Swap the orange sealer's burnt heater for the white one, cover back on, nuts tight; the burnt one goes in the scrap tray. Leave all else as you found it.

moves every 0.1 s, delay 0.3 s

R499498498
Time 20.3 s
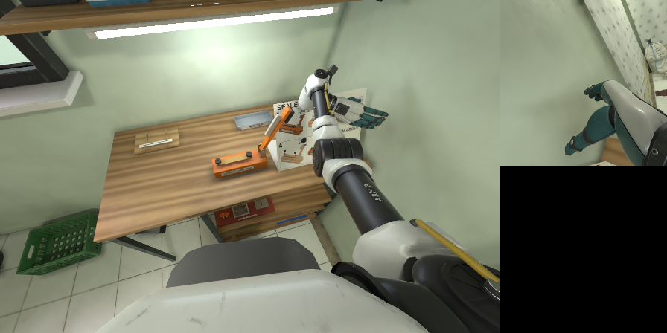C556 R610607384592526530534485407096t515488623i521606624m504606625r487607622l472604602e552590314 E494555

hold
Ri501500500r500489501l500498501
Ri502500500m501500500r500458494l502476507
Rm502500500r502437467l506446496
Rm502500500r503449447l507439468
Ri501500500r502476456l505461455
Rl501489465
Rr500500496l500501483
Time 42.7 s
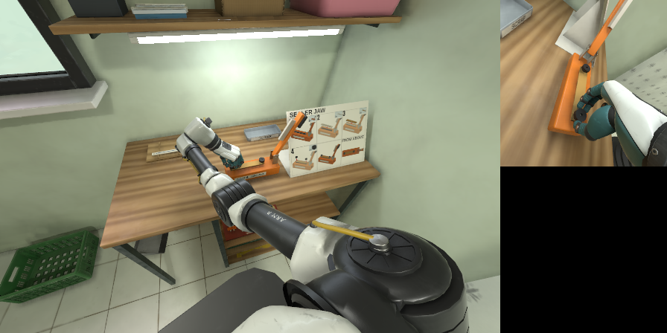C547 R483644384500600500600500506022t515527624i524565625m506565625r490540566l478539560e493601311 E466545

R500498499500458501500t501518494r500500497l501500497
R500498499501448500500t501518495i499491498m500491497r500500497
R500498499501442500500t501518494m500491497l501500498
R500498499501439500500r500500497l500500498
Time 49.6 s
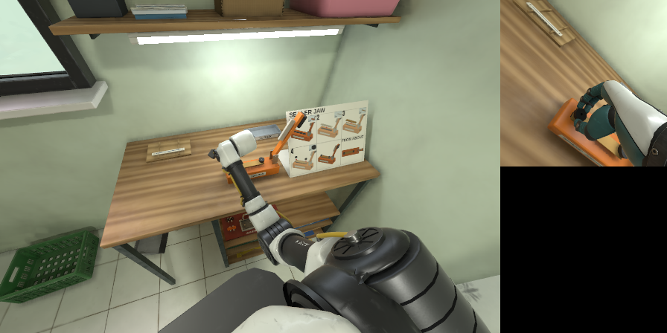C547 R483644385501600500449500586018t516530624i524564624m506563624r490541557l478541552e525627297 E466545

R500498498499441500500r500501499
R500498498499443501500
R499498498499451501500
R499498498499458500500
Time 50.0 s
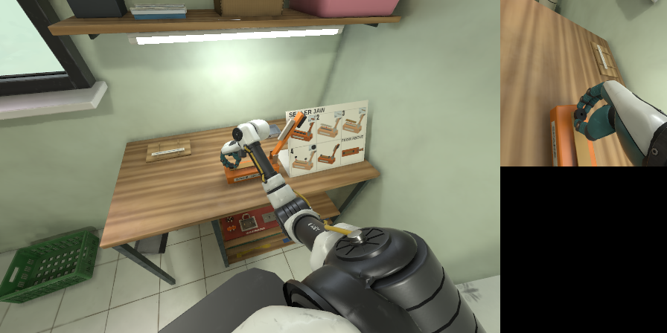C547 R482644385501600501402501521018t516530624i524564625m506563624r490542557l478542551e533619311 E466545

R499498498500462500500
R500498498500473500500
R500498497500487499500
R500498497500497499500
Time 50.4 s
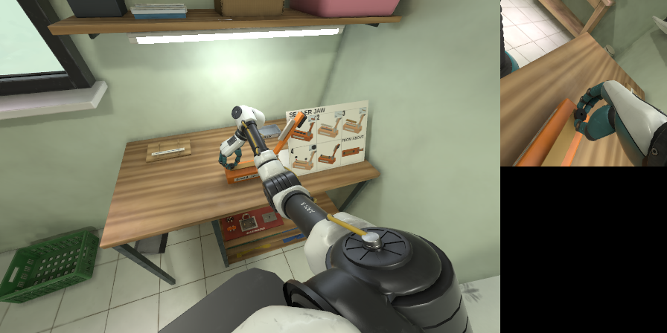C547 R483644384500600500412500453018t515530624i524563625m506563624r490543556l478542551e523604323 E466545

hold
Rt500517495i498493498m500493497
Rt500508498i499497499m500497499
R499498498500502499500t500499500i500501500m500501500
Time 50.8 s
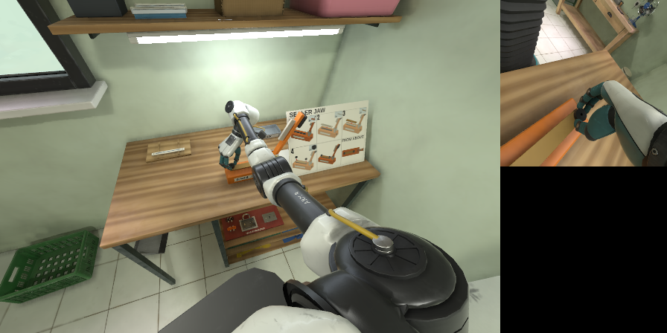C547 R483644384499600500426500433018t516530624i524563625m506563624r490543556l478542551e517596327 E466545

R500499498500512499500t500498500i501503500m500503500
R500499498500526500500t500496500i501505500m500505500
R501499498500539500500
R501498498500546500500i500502500
R500498498500551500500t500499500m500502500r500499502l500499501
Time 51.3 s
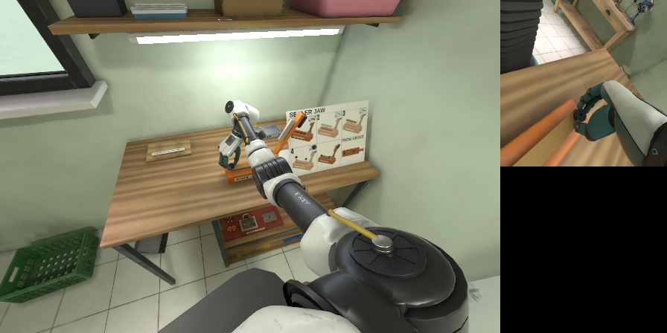C547 R483644384500600500422500437022t516527624i524565625m506564625r490543556l478542551e518598326 E466545

R499498498500555501500t500499500i499501500r500497503l501497503
R499498499501557501500r500498506l500499504
R499499498500558500500i500502501m500501501r500499504l500499503
R499498499500558500500i500501501l501499506
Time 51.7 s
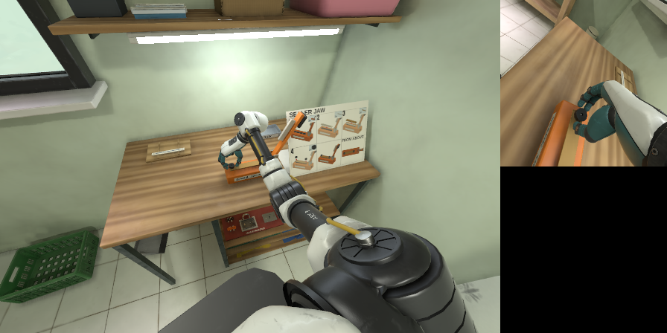C547 R483644384501600500400501494029t515525624i524569625m506569625r490542556l478542551e531614316 E466545

R499499499500558500500t500499500r500500502
R499499499500558499500
R500499499500559498500r500500502
R500499499500562498500r500500502l500500501
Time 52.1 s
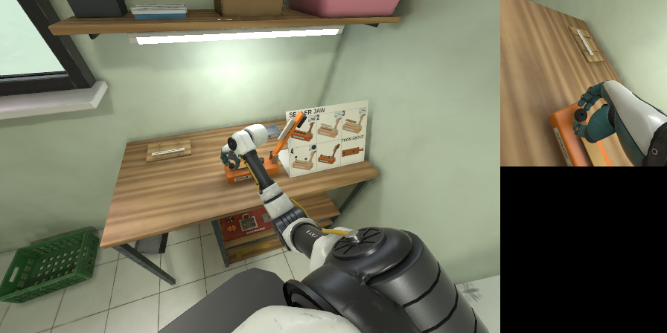C547 R483644384500600499426500568031t515524624i524571626m506570625r490540561l478540556e531625302 E466545

R499499498500563498500r500500502
R498499498500563499500r500500502
R499498499500562499500
R499498499499561498500
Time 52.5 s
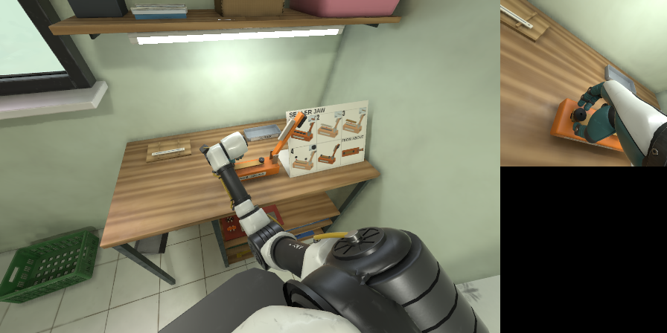C547 R483644385499600499501501600032t515523624i524570626m506570626r490540564l479539559e513627293 E466545

R499497499499559498500
R499497499499555498500
R500497498500548499500
R501496498500529499500
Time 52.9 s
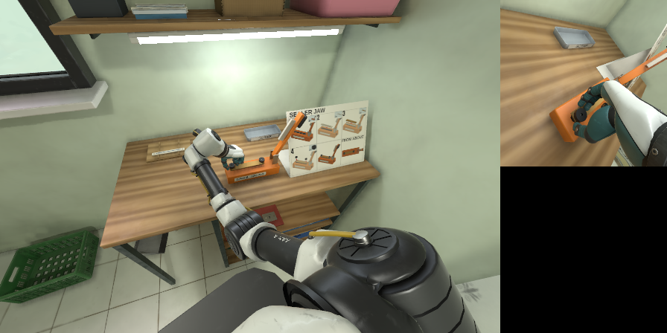C547 R483645385498600500577501563032t515523624i524570626m506570626r490540566l479539560e499617299 E466545

R501497497500511500500
hold
R500498498500500500500
hold
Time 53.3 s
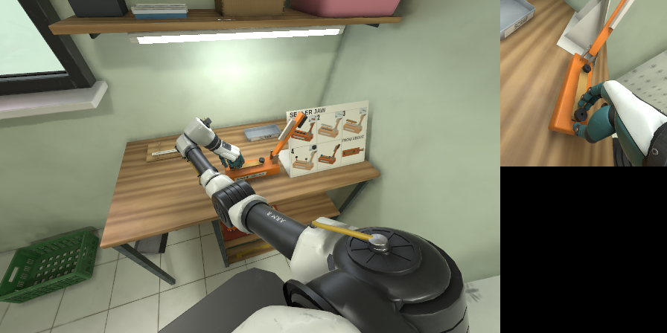C547 R483644384500600500600500505032t515523624i524570626m506570626r490540566l479539560e493601310 E466545

hold
hold
Ri500498500m500498500
R500498499500499500500t500503501i500494500m500494500
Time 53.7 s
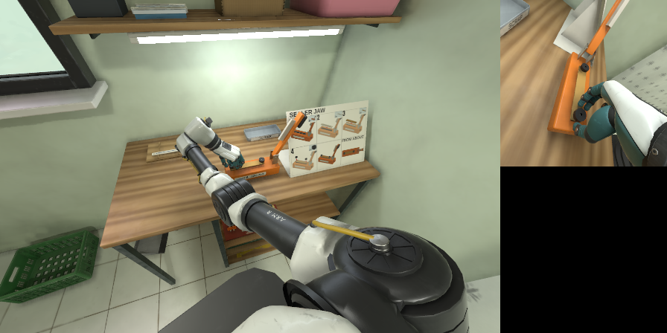C547 R483644384500600500600500504032t515523624i524570626m506570626r490540566l479539560e492601311 E466545

Ri500494500
R500498499500498500500t500504501i500495500m500495500
Rt500505500
R499498498500498500500t500505499i499496499m500497499l500500499
R499498498500496500500t501512497i499494498m500495498r500500498l500500498
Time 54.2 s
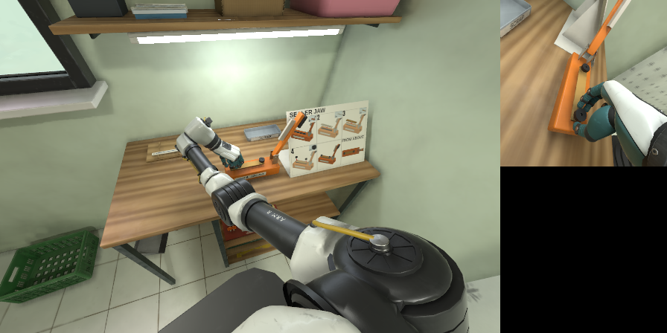C547 R483644384500600500600500505025t515525625i524566626m506566626r490540566l479539560e492601311 E466545

R500498498500486500500t501514496i499492498m500493497r500500497l501500497
R500498499500473500500t501510497i499493498m500495498
R500498499501458500500t500511497i499492498m500493498r500500497l501501497
R500498499501448501500t500509498i499493498m500495498r500500497
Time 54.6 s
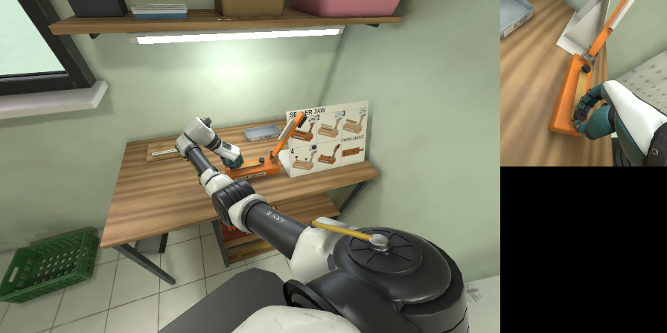C547 R483644384500600499600500508020t515528625i524564626m506564625r490540565l479539559e493602310 E466545

R500498498500442500500l500500498
R499498498500438500500t500508498i499494499r500500497l500500498
R499498498500437500500t499506498i499495499m500497499l500500498
R500498498501437500500t499505499i499496499r499501498
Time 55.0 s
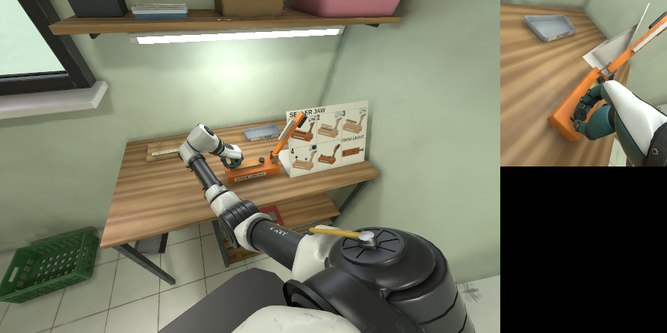C547 R483644384500600500582501557019t516529624i524563626m506563625r491540561l479540555e498615300 E466545

R500498498501438500500t499503499m500498499l500501500
R499498498500441500500r499502501l500501501
R499498498499442500500i500496499r500501502l500500502
R499498498499443501500t499505499i499495499m500496499
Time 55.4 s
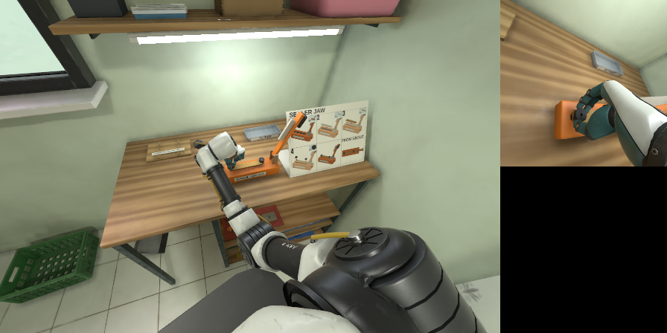C547 R483644384500600500509500600020t516528624i524563626m506563625r491540559l479540553e511626293 E466545

R500498498499442501500t500510498i499493498m500494498r500501500l501500500
R500498498499441501500t500512497i499493498r500501498l500501498
R500498498499441501500t500510498i499494498
R500498499499441501500t500508499i499495499m500496499r500501497l500501498
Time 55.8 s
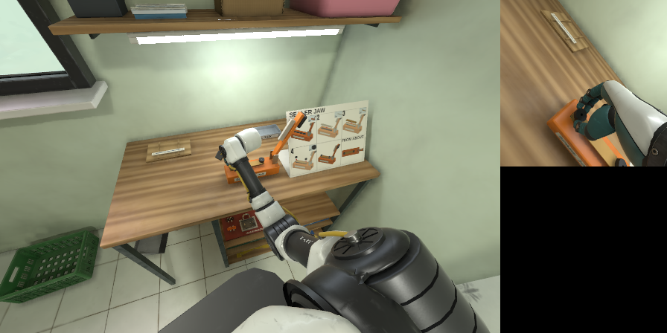C547 R483644384501600501433500574020t515528624i524563626m506563625r490541560l478540555e529626300 E466545

R500498499499444500500t500506499i499496499m500497499
R501497498499451500500t500505498i500497499r499500500
R501498498499459500500t499504499m500498500r500499502l501499501
R500498499499463500500t499503499i500497499m500499499r500499503l501499502
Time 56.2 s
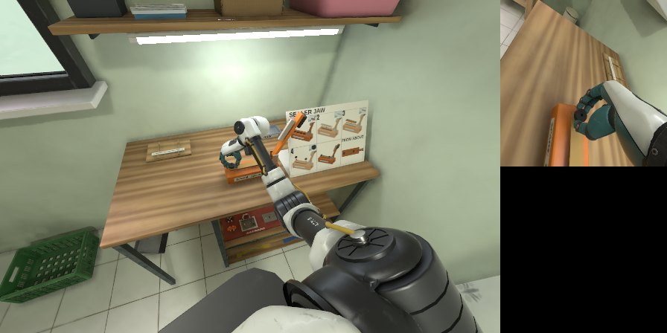C547 R482644384501600501400501500019t515528625i524562626m506562625r490542558l478541553e532615315 E466545

R500497498500473500500t499504499i499497499m500498499r500499503l500499503
R500497498500487500500t499506499i499496499m500497499
R501498498t499509498i499495499r500500499l501500500
Rt500512497i499493498m500495498r500501498l500501498
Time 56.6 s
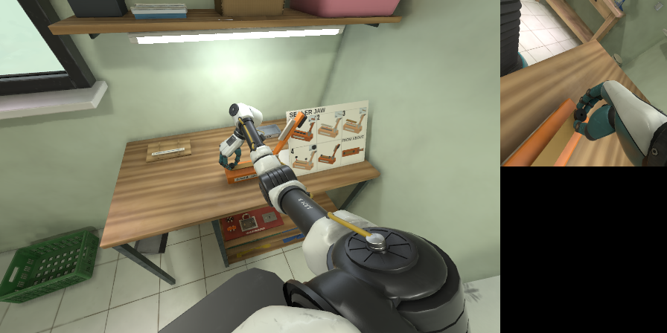C547 R483644384500600500419500442020t515528624i525563626m506563626r490542559l479541553e520600325 E466545

Rt500510497i499494498m500495498r500500498l500500498
Rt500504499i499498499m500498499r500499500l499500500
R500498498500501500500t500499500i500501500m500501500r500499502l500500502
R500498499500512500500t500497500i500503500m500503500l500500502
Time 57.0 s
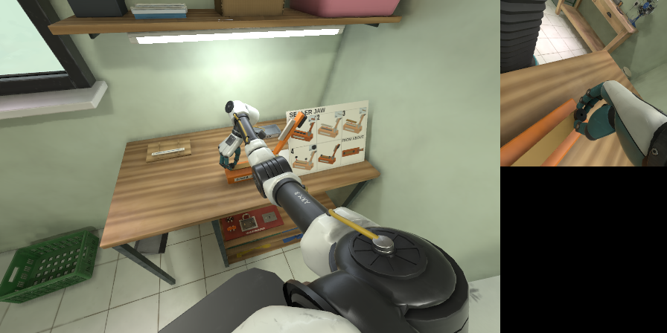C547 R483644384499600500426500433019t515528624i524563626m506563625r490542560l479540554e517596327 E466545

R500498499500526499500t500495500i500505500m500505500
R501498498500538500500t500494500i500508500m500507500r500500502l500500501
R500498497501546500500t500497500i499507500m500505500l501499503
R500498497500551500500i500503500r500500502
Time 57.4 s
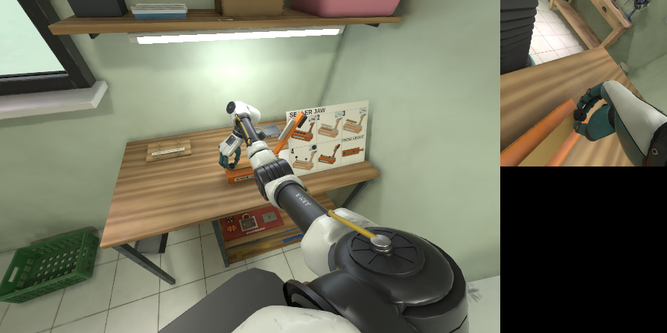C547 R483644384500600500419500441024t515526624i524565626m506565625r490541561l478541555e519598326 E466545

R499498498500554500500t500501500r500500502l501499503
R499498499500558501500i500498500r500500502
R498499498501559501500r500500502
R499499498501559500500
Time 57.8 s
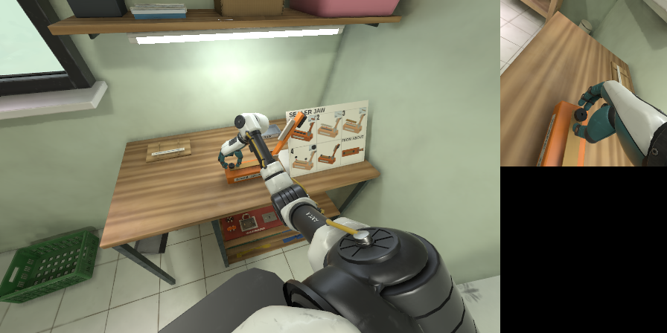C547 R483644384501600500400501503034t515522624i524572626m506571625r490541563l478539558e531614316 E466545

R499499499500557500500r500499501
R499499499500558499500
R499499499500559499500
R499499498500562499500r500500501
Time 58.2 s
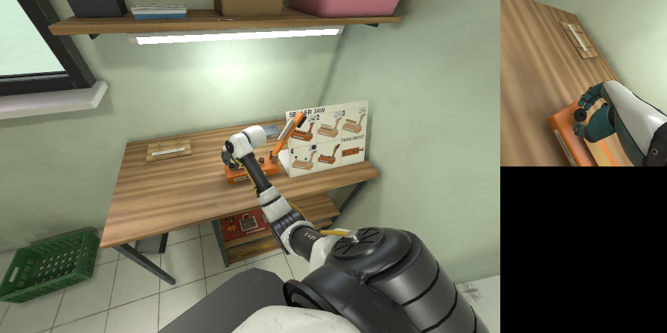C547 R483644384500600500434500575033t515523624i524570626m506571625r490541565l479539559e531625302 E466545

R499499499500563499500
R499499499499564498500
R499498499499562498500
R499498498499561498500
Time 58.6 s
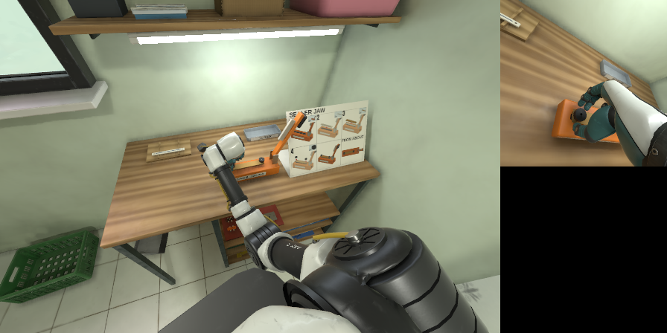C547 R483644385499600500512500599033t515523624i524570626m506571625r490540566l479539559e513627293 E466545

R499498498500558499500
R499497498500555499500
R500497498500548499500
R501497498499529499500
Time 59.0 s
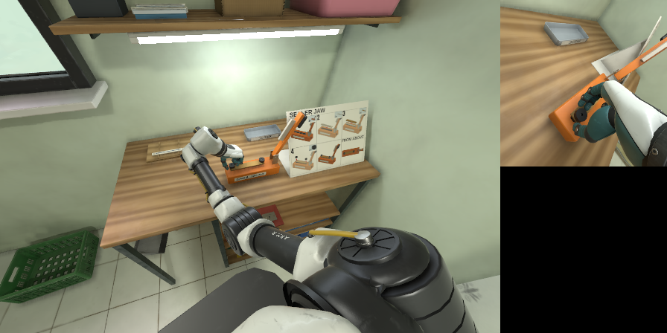C547 R483645385499600500583501555033t515523624i524570626m506571625r490540566l479539559e499617299 E466545

R501497498499511500500
hold
hold
R499498499500499500500t500505500i500494500m500495500
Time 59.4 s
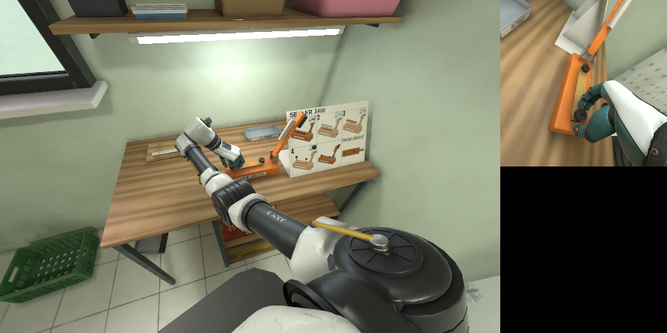C547 R483645384500600499600500504033t515523624i524570626m506571625r490540566l479539559e493601311 E466545

R499498499500498500500
Rt500505500i500494500m500495500
R500498498501498500500t500502500i500499500m500499500
R500498499501498500500t501506499i499496499m500497499r500500499
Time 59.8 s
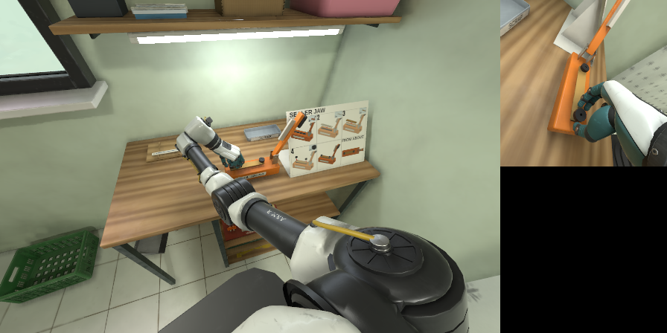C547 R483644384500600499600500504028t515525624i524567626m506568625r490540566l479539559e492601311 E466545

R500498499500496500500t501511497i499494498m500495498r500500497l500500497
R500498499500485500500t501508497i499495498m500497498l501500497
R500498498500472500500t501510497i499493498m500495498r500500497
R500498498500458500500t501512497i499492498r500500497l501501498
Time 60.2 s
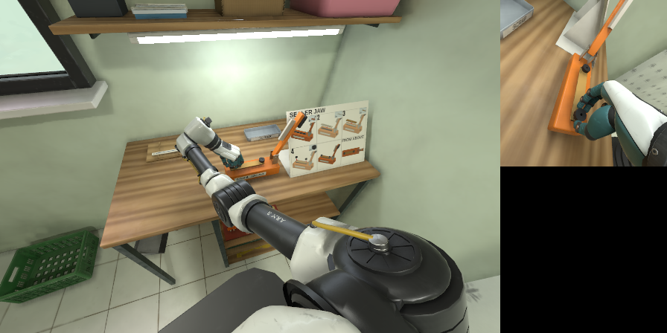C547 R483644384500600500600500507022t515528624i524565626m506565625r490540566l479539559e493602310 E466545

R500498499500449500500t500514497i499491498m500494499l500500498
R500498499501443500500t500515496m500494498r500500497l500500498
R500498498501438500500t500517495i499490497m500493498r500500497l500500498
R500498498501438500500t501519494i498489497m500492497l500501498
